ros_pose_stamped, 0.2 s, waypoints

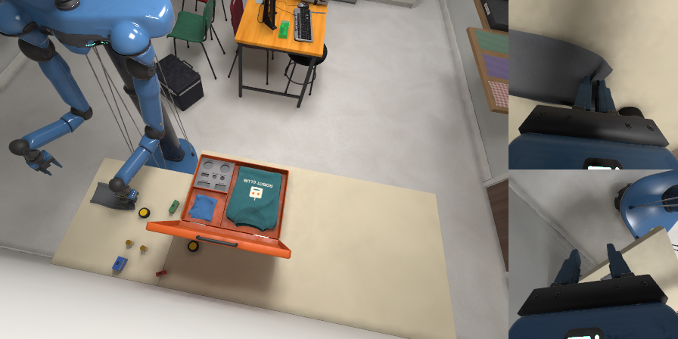R 413 -318 139, 0 0 -100, -87 50 0, 50. L 461 85 13, 0 -6 -100, 0 100 -6, 13. Base. Camera 794 766 1377, -43 -3 -90, -18 98 5
right_pose: {position: {x: 0.4125, y: -0.3180, z: 0.1393}, orientation: {x: 0.501, y: -0.866, z: 0.002, w: 0.001}}
right_gripper: {position: 0.0500}
left_pose: {position: {x: 0.4615, y: 0.0854, z: 0.0134}, orientation: {x: 0.001, y: -1.000, z: 0.028, w: 0.002}}
left_gripper: {position: 0.0135}
base: {forward: 0.0000, left: 0.0000, turn_left: 0.000}

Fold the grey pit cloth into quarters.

right_pose: {position: {x: 0.4132, y: -0.3180, z: 0.1390}, orientation: {x: 0.501, y: -0.866, z: 0.002, w: 0.002}}
left_pose: {position: {x: 0.4608, y: 0.0813, z: 0.0101}, orientation: {x: 0.001, y: -1.000, z: 0.026, w: 0.006}}
left_gripper: {position: 0.0065}
base: {forward: 0.0001, left: -0.0002, turn_left: 0.000}
